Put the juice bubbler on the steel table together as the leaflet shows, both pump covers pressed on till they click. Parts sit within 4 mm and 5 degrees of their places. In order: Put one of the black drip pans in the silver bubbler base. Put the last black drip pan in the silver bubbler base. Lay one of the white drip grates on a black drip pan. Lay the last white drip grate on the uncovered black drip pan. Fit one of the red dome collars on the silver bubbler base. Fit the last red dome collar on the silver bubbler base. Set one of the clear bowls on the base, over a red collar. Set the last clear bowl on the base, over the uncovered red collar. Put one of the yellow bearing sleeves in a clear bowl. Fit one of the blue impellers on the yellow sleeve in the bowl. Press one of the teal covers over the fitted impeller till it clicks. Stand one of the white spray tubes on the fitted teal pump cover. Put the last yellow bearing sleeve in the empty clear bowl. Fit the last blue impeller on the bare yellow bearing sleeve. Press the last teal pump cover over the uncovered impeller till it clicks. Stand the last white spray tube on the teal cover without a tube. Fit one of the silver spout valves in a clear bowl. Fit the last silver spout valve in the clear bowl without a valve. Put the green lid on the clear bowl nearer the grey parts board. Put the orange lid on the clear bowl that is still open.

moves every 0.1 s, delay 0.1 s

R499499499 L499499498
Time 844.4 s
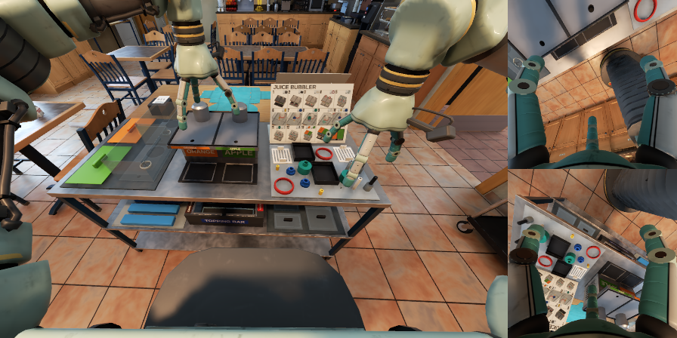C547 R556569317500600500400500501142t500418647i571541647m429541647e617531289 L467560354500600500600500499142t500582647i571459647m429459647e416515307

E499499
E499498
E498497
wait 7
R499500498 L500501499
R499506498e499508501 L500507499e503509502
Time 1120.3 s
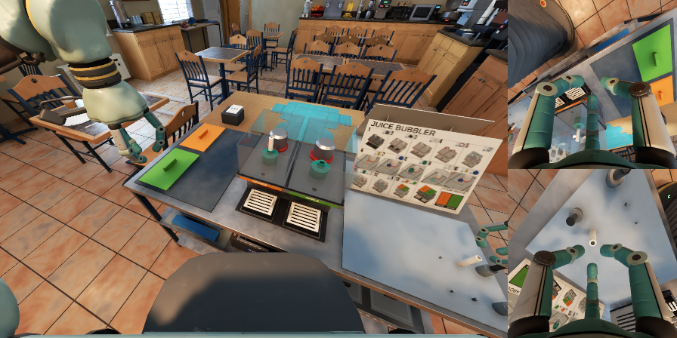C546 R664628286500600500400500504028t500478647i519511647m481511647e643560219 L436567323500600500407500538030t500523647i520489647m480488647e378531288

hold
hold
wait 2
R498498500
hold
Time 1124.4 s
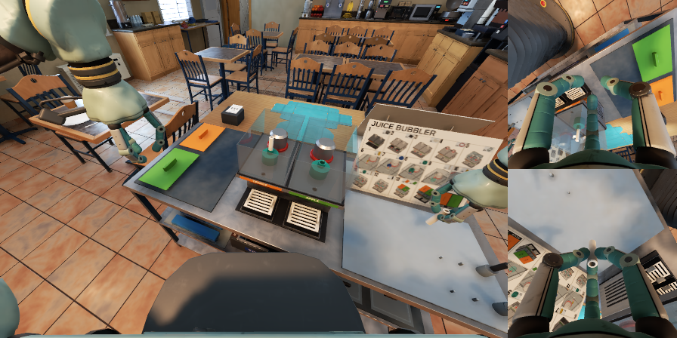C546 R626608306500600500401500514009t500487646i511506646m489506646e644556236 L436567323500600500407500538030t500523647i520489647m480488647e378530288

R454461524501503500500e491485544
R458455521500503500500e489479544
R462450519500503500500e487479543
R464447518500503500500e485476541
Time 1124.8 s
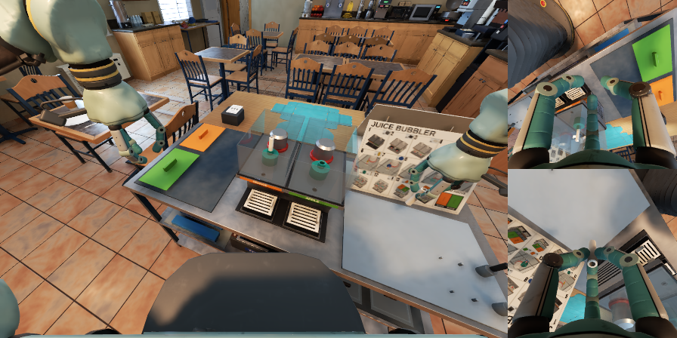C546 R610595315500600500402500517009t500487646i511506646m489506646e641552251 L436567322500600500407500538030t500523647i520489647m480488647e378530288

R465446518
R465448517500503500500
R462450519
R459454520500503501500
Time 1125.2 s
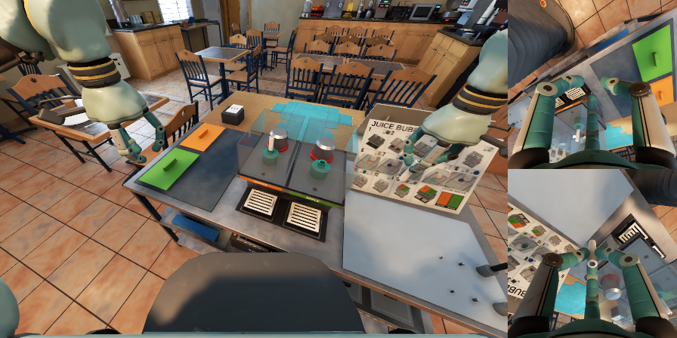C546 R598576321501600501402500521009t500487646i511506646m489506646e636542265 L436567322500600500407500538030t500523647i520489647m480488647e378530288

R454462523500503501500
R450471525500503500500
R446481528500503500500
R444490529500503500500
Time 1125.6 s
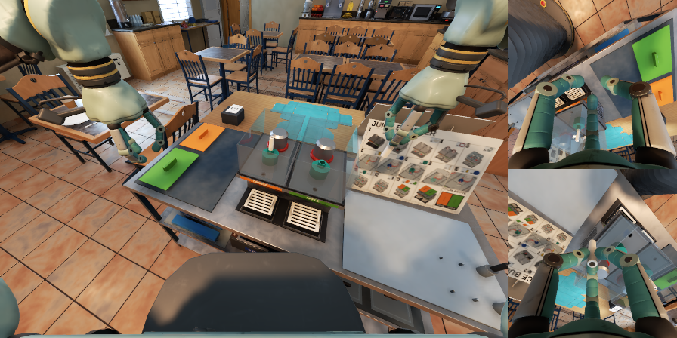C546 R581563330500600500403500524009t500487646i511506646m489506646e626532279 L436567322500600500407500538030t500523647i520489647m480488647e378530288

R443497530500503500500
R444504528501503500500
R453517524
R464530517
